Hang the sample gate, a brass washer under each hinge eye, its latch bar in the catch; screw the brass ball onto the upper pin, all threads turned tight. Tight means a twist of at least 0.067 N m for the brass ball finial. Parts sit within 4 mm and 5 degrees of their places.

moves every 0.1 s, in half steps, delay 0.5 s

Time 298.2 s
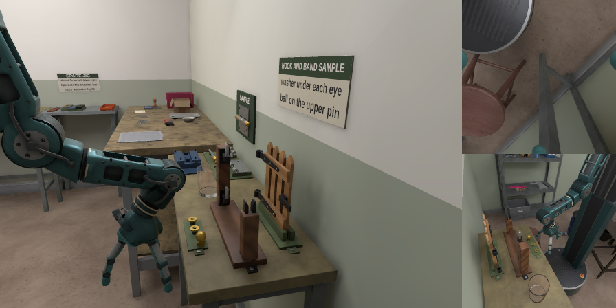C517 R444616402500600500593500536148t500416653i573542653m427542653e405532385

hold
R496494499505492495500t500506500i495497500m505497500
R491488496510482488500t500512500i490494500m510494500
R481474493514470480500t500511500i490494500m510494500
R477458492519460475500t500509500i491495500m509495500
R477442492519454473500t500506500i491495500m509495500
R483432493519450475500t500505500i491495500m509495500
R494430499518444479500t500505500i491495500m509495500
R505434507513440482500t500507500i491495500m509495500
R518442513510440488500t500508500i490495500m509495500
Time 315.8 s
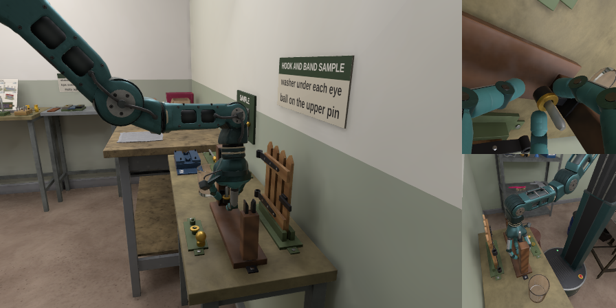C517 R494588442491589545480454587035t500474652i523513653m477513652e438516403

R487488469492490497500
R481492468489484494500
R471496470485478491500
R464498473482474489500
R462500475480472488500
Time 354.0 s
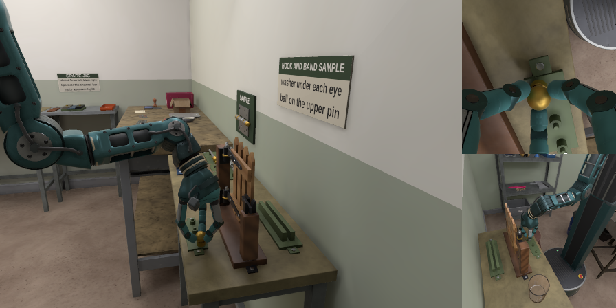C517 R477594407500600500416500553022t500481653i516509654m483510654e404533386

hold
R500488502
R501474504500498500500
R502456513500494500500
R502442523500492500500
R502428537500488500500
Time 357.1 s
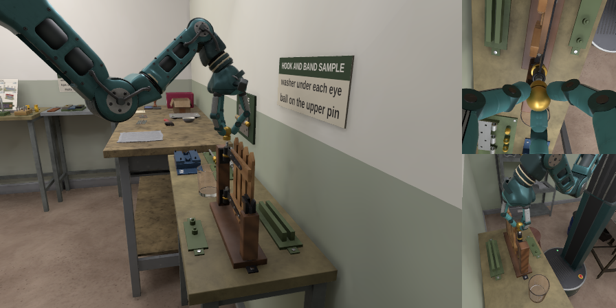C517 R493539445500600500401500511020t500482652i515509652m484509652e432516412

R500502500500526500500
R500502500500530500500
R500502500500530500500
R500502500500526500500
R500500500500520500500
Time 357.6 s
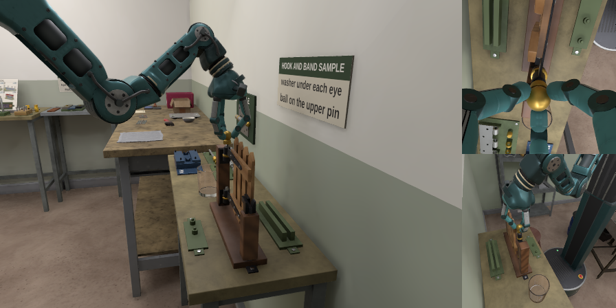C517 R493542445500600500401500516020t500482652i515509652m484509652e431517411

R500500500500512500500
hold
hold
R500502500t500509496i488493494m512493494
Rt500503499i496498498m504497498
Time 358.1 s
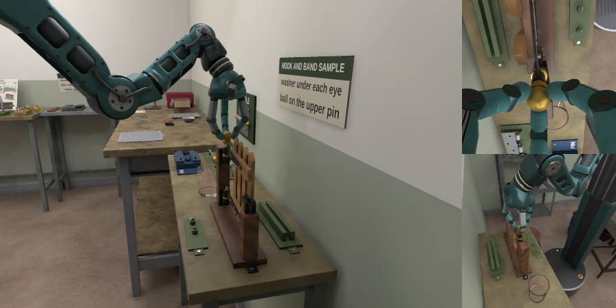C517 R493542445501600500409500542020t500482652i515509652m484509652e432515414

Rt500499500i501500500m499500500
Rt500499500
Rt500498500i501501500m499501500
Rt500498500i502501500m498501500
Rt500497500i503501500m497501500
hold
Rt500499500i503502500
Rt500499500i502501500
R498498500
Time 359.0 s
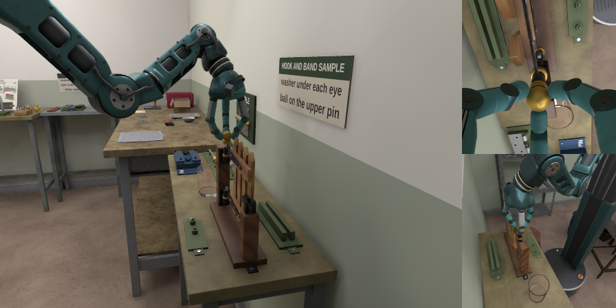C517 R493542445501600500411500545025t500479652i517510653m481511652e432514414

R484498489
R477498482
R512500488
R548500503
R530500528
R488502545m503498499
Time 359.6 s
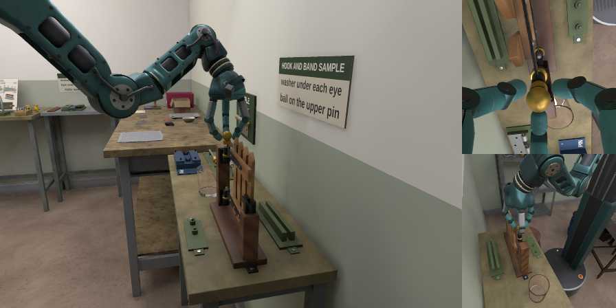C517 R492542445501600500411500545031t500476652i521512653m479512652e431515414

R463500512500500500500
R466500465
R507502463t500501500
R546502490
R532498526m501500500
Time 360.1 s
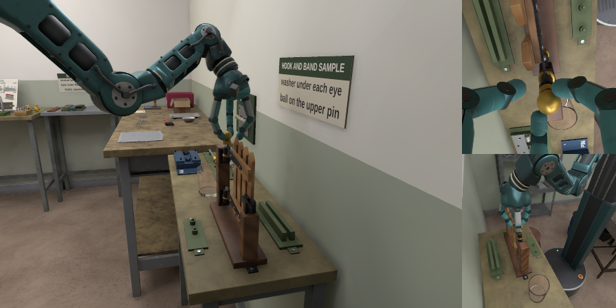C517 R495542446500600500411500545034t500476652i524514653m479512653e433513416

R488500545
R461502511
R465502467
R507500463
R545500488t500503499
